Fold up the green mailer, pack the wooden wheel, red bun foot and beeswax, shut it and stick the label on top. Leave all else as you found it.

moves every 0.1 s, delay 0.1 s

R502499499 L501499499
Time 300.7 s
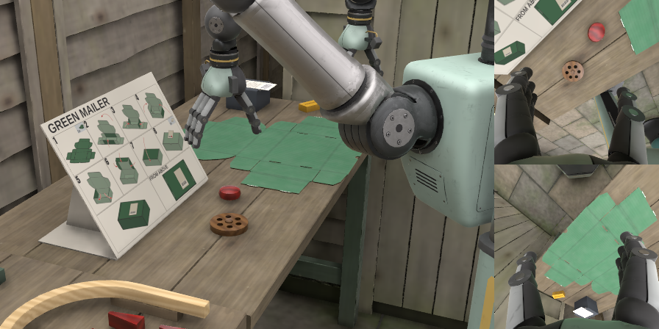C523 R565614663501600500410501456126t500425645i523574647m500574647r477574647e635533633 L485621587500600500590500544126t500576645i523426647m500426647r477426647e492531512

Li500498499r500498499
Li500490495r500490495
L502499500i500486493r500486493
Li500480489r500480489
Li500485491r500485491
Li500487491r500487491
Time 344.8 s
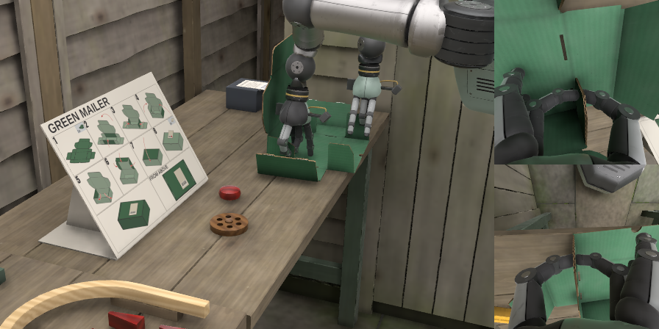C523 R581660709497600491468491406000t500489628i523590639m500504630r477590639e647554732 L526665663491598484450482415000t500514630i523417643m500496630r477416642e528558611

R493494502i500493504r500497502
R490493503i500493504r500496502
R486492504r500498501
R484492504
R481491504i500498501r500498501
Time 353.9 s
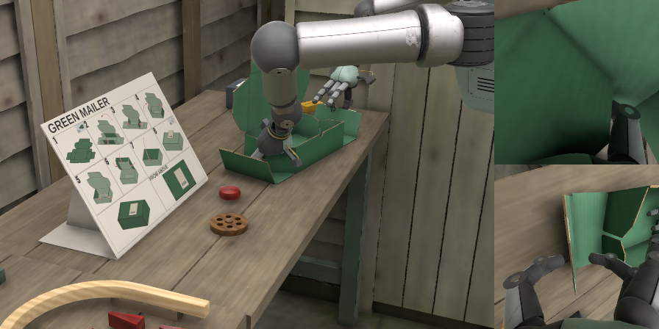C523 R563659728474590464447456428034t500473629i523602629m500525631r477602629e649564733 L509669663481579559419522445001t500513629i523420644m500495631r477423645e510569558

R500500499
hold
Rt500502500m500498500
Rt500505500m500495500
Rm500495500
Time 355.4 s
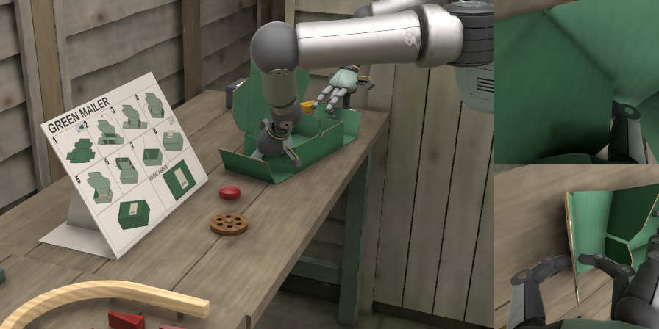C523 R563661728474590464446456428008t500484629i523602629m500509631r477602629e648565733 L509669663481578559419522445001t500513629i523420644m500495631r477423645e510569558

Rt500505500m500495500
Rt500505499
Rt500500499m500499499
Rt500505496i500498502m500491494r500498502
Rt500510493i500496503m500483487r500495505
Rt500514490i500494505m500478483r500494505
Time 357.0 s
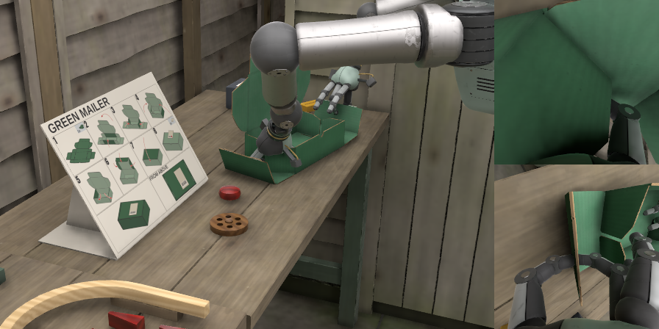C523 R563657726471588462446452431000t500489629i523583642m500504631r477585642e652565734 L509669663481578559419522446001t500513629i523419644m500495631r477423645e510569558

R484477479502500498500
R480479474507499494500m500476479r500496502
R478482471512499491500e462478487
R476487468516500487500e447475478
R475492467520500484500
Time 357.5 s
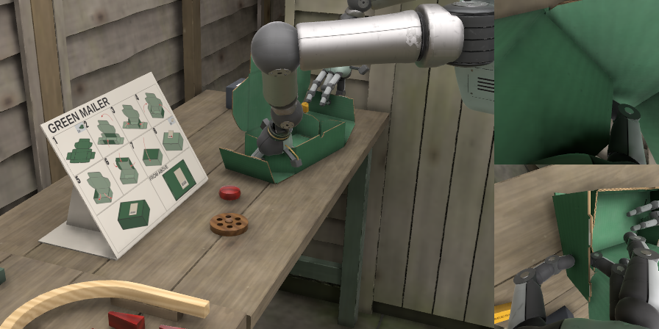C523 R555646716478593471443464426001t500488628i523578645m500506633r477578645e643557731 L509669663481578559419522446001t500513629i523420644m500495631r477423645e510569558

R475499466522499483500t500513493m500474477
R476505467522499483500
R481508473517500486500e439496442
R486508479511500491500t500513494m500473475e458496452
R491505487505500496500e478499472
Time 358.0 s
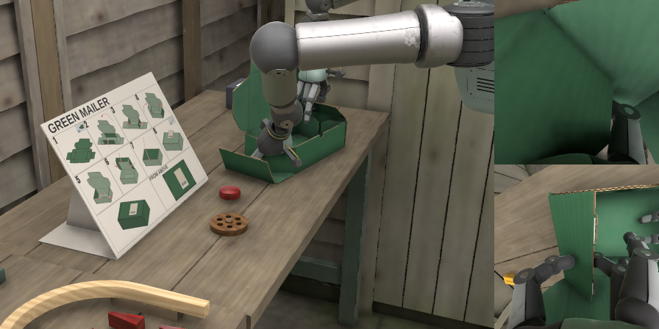C523 R544645702507599509439511422002t500488627i523577645m500508634r477577645e607548707 L509669663481578559419522445000t500513629i523420644m500495631r477423645e510569558

Re492500489
Rt500513496m500472473
R498501495499499501500
Rm500472472
hold
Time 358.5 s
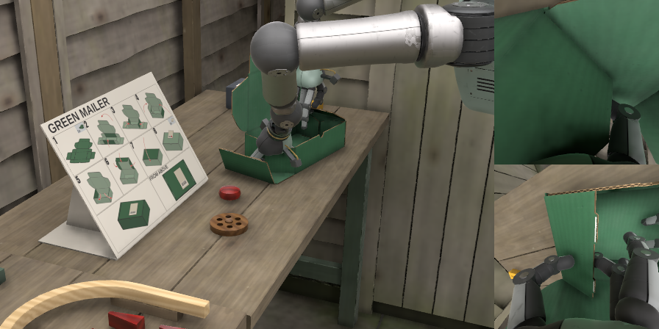C523 R543646700511598514439518423002t500488627i523577645m500508635r477577645e602547700 L509669663481578559419522445000t500513628i523420644m500495631r477423645e510569558

R498500496498500502500t500510497m500477479
R503496503491500507500t500503499m500491494
R510491512484499512500t500499500m500500501
R518489523483499513500m500501500
R522490529485500512500t500499500
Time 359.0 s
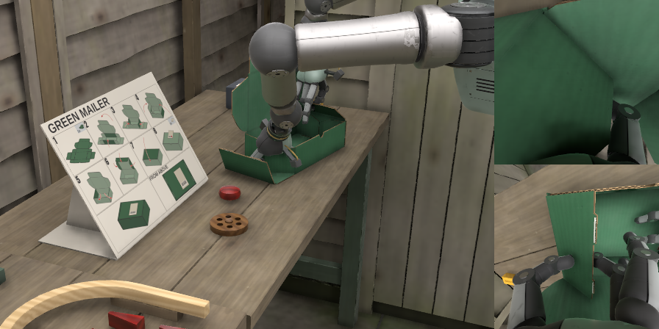C523 R545644702502600503439504421003t500487627i523577645m500508635r477577645e612546711 L509669663481578559419522445000t500513629i523419644m500495631r477423645e510569558

R524488532486500511500t500499500m500501499
R526489533485500511500t500497500m500503499
R530502538480500515500t500493500i500508496m500507498r500508496
R532515541477500517500t500489502i500514492m500512497r500514492e563529524
R522513529485500512500t500487502i500514492m500512497r500519488
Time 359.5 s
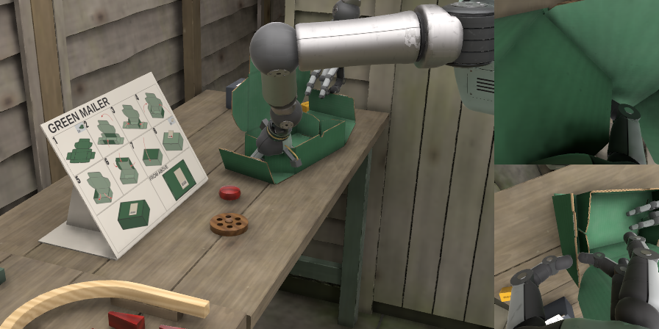C523 R558640719479594473443465426009t500484627i523579645m500511634r477579645e645551732 L509669663481578559419522445000t500513629i523419644m500495631r477423645e510569558

R507505510t500486502i500513491m500512498r500515490
Rt500487504i500511493m500511499r500511492
R498499497500500499500t500490505i500509494m500509500r500507494
Rt500494503i500506495
Rt500498500i500503497m500503500r500503498
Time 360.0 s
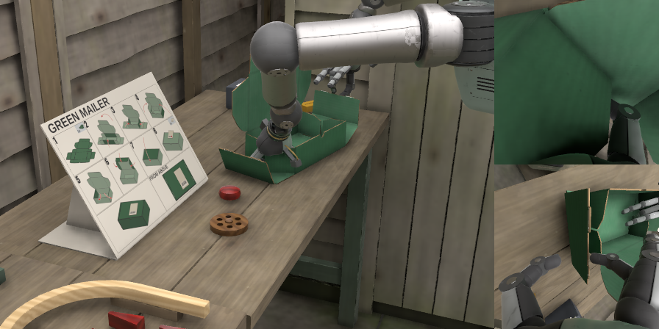C523 R563643726469586460448450431043t500467631i523599632m500528631r477600632e655556735 L509669663481578559419522445000t500513629i523419643m500495631r477423645e510569558

Rt500500505i500496503m500493504r500495504
R499500499t500513503i500485511m500493504r500484512
Ri500484511m500489499r500484512
Rt500511501i500483511m500486494r500483510
Ri500482509m500486494r500482509
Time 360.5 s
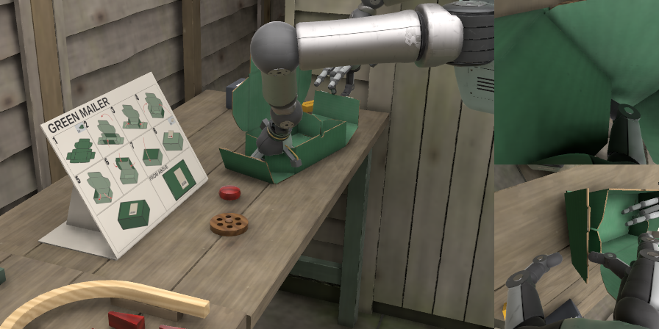C523 R563643726469586460447450431034t500472636i523590639m500524634r477590639e655556735 L509669663481578559419522445000t500513629i523419644m500495631r477423645e510569558

Rt500502501i500482508m500487493r500483508
Ri500485506m500488492r500484506
Ri500489503m500488492r500488504
Rt500499501i500491502m500489491r500492502
Ri500493501m500490490r500494501
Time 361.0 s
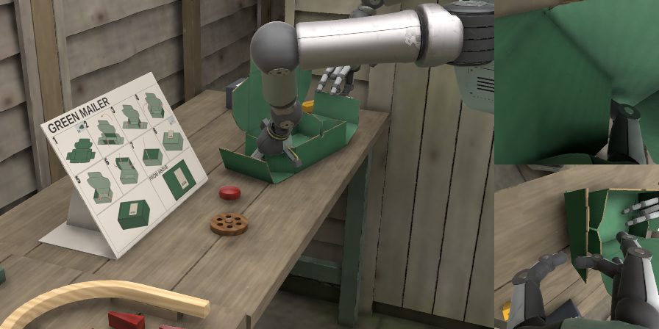C523 R563643726469586460447450431009t500477637i523567649m500504623r477566650e655556735 L509669663481578559419522445000t500513629i523419644m500495631r477423645e510569558

Rt500498502i500493501m500491490r500495500
Rt500498502i500494500m500491490r500495500
Rt500495504i500494500m500492492r500494500
R501502500499501501500t500492505i500494500m500493493r500494500
R507513501493502505500t500493504i500494499m500493493r500494500
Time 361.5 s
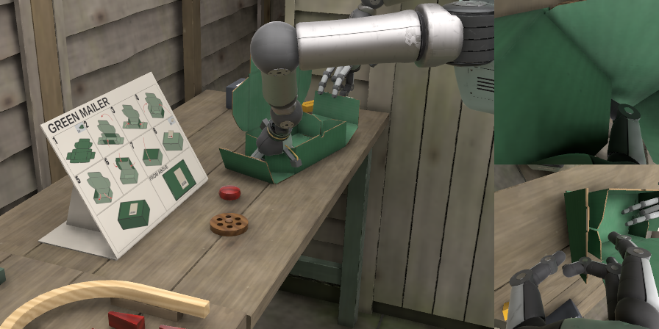C523 R563643726469586460447450431000t500473641i523556651m500490609r477558650e655556735 L509669663481578559419522445000t500513629i523419644m500495631r477423645e510569558

R511525501487502510500i500494499m500493493r500494499
R505528496485501513500i500494499m500493494r500494499
R495523489484501513500i500494499m500495495r500494499
R486514482485501512500i500494499r500494499
R482506478488500510500i500494498r500494499
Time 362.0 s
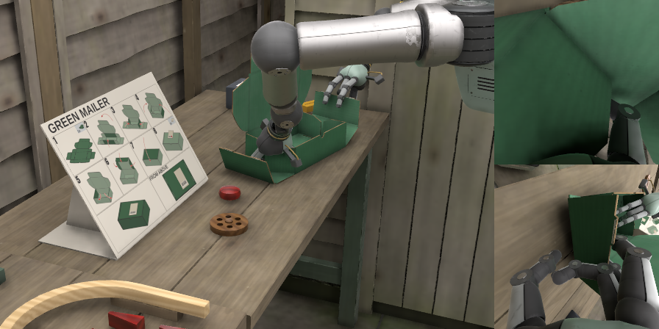C523 R565654724455569443457427447000t500466645i523547649m500480599r477548650e663570736 L509669663481578559419522445000t500513629i523419644m500495631r477423645e510569558

R480501476491500508500i500494498r500494498
R480497476494500506500i500494498m500499499r500494498
R481494477i500494498m500500499r500494498
R482493476501500499500t500503500i500493498m500500499r500493498
R482494476505500495500t500509500i500492498m500501502r500492498
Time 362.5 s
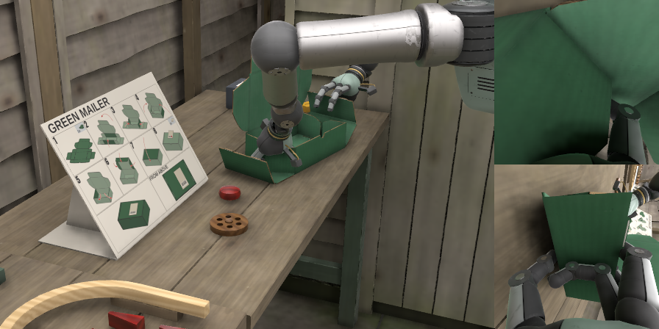C523 R555653713446554435466416458000t500461645i523539647m500477595r477541647e661578734 L509669663481579559419521445000t500513629i523420644m500495631r477423645e510569558

R483497477508499492500t500516499i500492499m500501505r500490498e480486499
R486501480514499487500t500524498i500492500m500501507r500489499
R490505485520500483500
R493514489520500483500
R495522492516500485500
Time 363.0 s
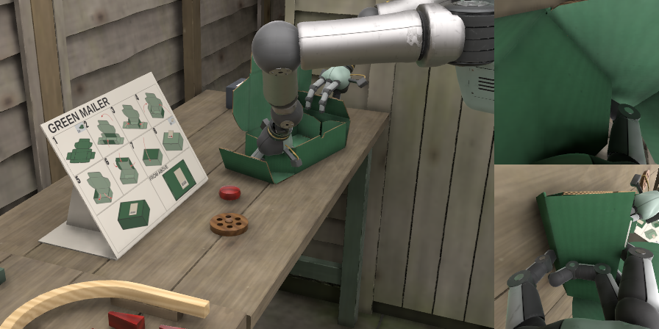C523 R549650706460578452451437439000t500459646i523538645m500477598r477538645e650567734 L509669663481579559419522445000t500513629i523420644m500495631r477423645e510569558

R497524495511500489500i500500501m500502500r500500502
R497525495506500494500i500501502m500503503r500501503
R497525493503500495500i500502503m500504508
R496522493503500495500m500505512r500498502
R496516493503500496500i500496500r500494500
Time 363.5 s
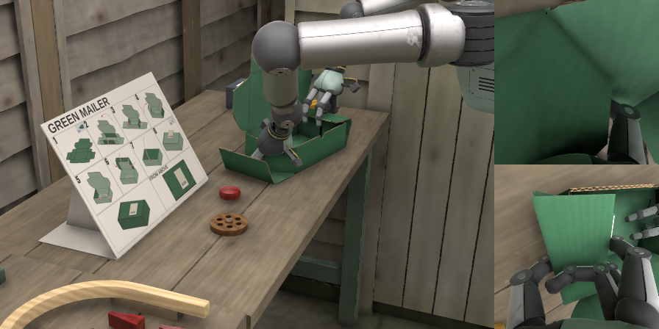C523 R549657706477593472441464428000t500464646i523540648m500477589r477541648e635563729 L509669663481579559419522445000t500513629i523420644m500495631r477423645e510569558

R496515493503500497500i500494498m500506512r500492498
R496514493502499497500
R497513493
R497507493500500499500
R497501493502500498500e492494496
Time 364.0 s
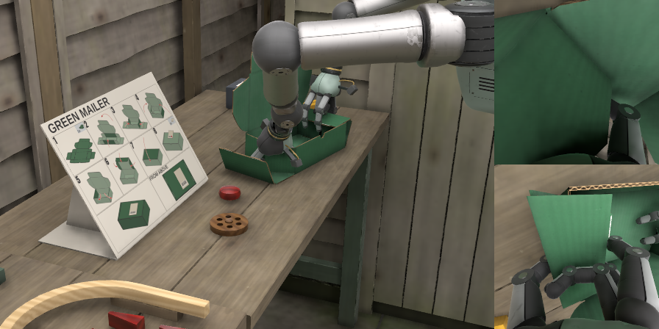C523 R549658706483596480439473425000t500466646i523537647m500479585r477537647e630561726 L509669663481578559419522445000t500513629i523420644m500495631r477423645e510569558

R496498493502500498500i500501500m500501508r500500499e492494496
R497496494500500499500m500502509e496497498
Ri500499499m500502510r500497499
R499498497499500500500i500497499m500503510r500495499
Ri500495499m500504511r500492499
